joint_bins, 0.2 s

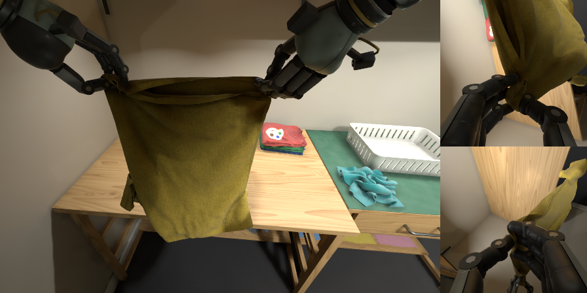R joints 145 45 -93 113 -67 26 -12, 498 -72 511, 51 46 -73, -82 1 -57, 0, tips 0 -6 143, 23 2 144, 0 11 148, -23 3 144. L joints 155 59 -103 113 -75 29 129, 499 227 512, 58 -37 -73, -66 31 -68, 0, tips 0 4 142, 23 -3 144, 0 -12 147, -23 -3 144. Torso joints 661. Base. Head 2 36. Camera 136 9 623, 81 3 -59, 4 -100 0

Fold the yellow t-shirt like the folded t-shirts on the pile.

129 126 129 129 128 128 131 0 128 128 128 128 128 128 128 128 128 128 128 128 130 132 128 129 126 129 127 0 128 128 128 128 128 128 128 128 128 128 128 128 128 129 127 128 128 128
